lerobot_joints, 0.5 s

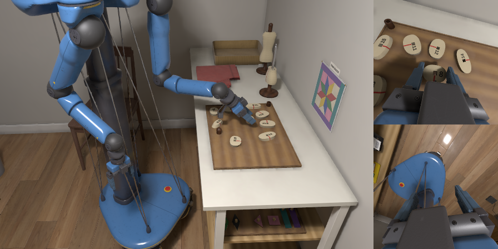R joints 2 -48 108 0 -60 14, 92 -216 692, 0 0 -100, -27 -96 0, 94. L joints -2 -9 107 -27 -61 39, 514 291 861, 60 38 -71, 53 -85 0, 58. Torso joints 712. Base. Camera 835 -899 1683, -40 71 -58, 88 48 -3
{"right_j1.pos": 1.9, "right_j2.pos": -48.0, "right_j3.pos": 108.0, "right_j4.pos": 0.0, "right_j5.pos": -60.1, "right_j6.pos": 13.6, "right_grip.pos": 100, "left_j1.pos": -1.6, "left_j2.pos": -8.9, "left_j3.pos": 106.8, "left_j4.pos": -26.7, "left_j5.pos": -60.8, "left_j6.pos": 39.3, "left_grip.pos": 61, "t1.pos": 712.1, "forward.pos": 0.0, "left.pos": 0.0, "turn_left.pos": 0.0}

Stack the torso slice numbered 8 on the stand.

{"right_j1.pos": 1.9, "right_j2.pos": -48.0, "right_j3.pos": 108.0, "right_j4.pos": 0.0, "right_j5.pos": -60.1, "right_j6.pos": 13.6, "right_grip.pos": 100, "left_j1.pos": 16.2, "left_j2.pos": -4.0, "left_j3.pos": 121.0, "left_j4.pos": -12.2, "left_j5.pos": -73.4, "left_j6.pos": 15.3, "left_grip.pos": 59, "t1.pos": 712.1, "forward.pos": 0.0, "left.pos": 0.1, "turn_left.pos": 0.0}
